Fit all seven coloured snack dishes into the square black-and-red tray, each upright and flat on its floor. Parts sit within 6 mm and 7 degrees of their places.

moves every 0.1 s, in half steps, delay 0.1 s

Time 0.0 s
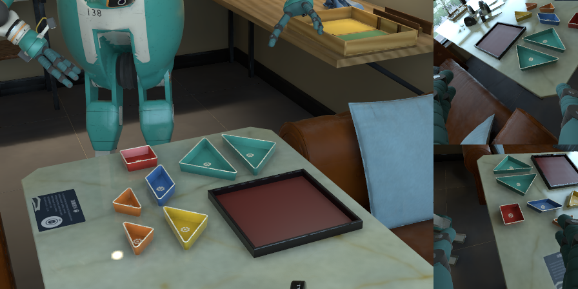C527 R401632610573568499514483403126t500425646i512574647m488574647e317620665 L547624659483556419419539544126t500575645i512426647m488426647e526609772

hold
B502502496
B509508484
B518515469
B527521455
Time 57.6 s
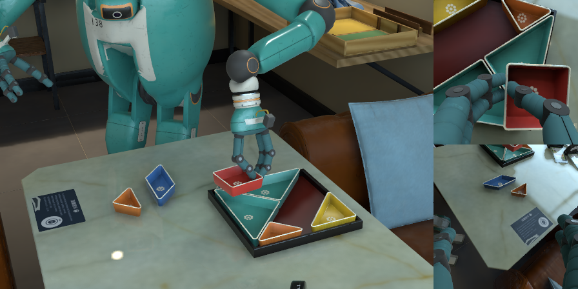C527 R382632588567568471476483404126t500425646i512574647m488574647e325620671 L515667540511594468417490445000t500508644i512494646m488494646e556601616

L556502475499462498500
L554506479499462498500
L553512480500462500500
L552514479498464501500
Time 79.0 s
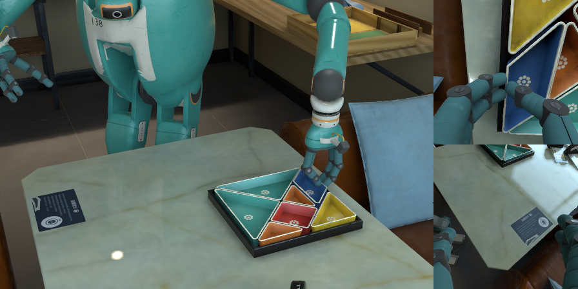C527 R382632588567568471476483404126t500425646i512574647m488574647e325619671 L553681554498600499408498462000t500508645i512494646m488494646e562595624

L500500500t500501500i500499500m500499500
Lt500502500i500498500m500498500
Lt500502500i500497500m500497500
Lt500503500i500496500m500496500
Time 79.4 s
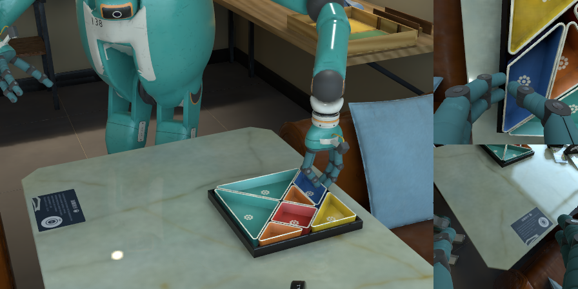C527 R382632588567568471476483404126t500425646i512574647m488574647e325619671 L552681554498600499408498462001t500511645i512493647m488492646e562596624

Lt500508500i500490500m500493500
Lt500506500m500493500
Li500494500
Li500498500
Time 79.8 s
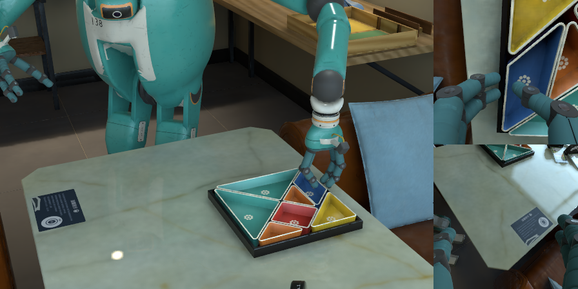C527 R382632588567568471476483404126t500425646i512574647m488574647e325619671 L553681554498600499408498462015t500517645i512484646m488485646e562596624

hold
hold
L500498500e500506503
hold
hold
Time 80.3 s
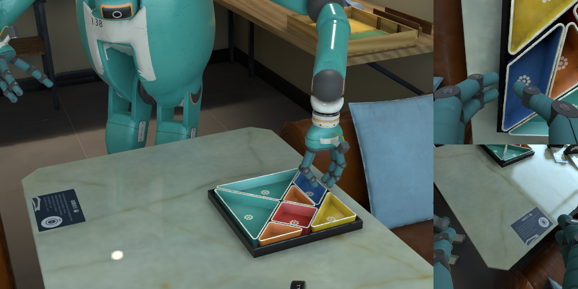C527 R382632588567568471476483404126t500425646i512574647m488574647e325619671 L553681554498600499408498462017t500518645i512483646m488484646e562596624

hold
hold
L500490500
L500478500
L498462501
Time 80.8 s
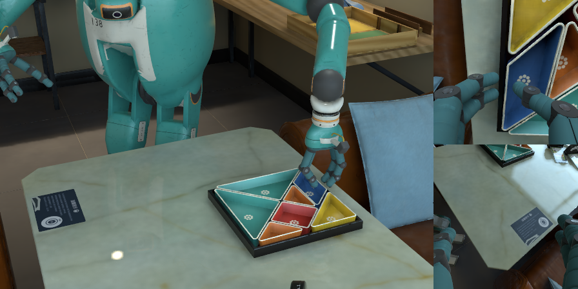C527 R382632588567568471476483404126t500425646i512574647m488574647e325620671 L552680554498600499408498462017t500518645i512483646m488483646e562596625

L496450505496500498500t500505500i500495500m500495500
L496438511492500496500t500513500i500487500m500487500
L492432519490500493500t500521500i500480500m500479500
L485428526484500489500t500525500i500475500m500475500e528432537
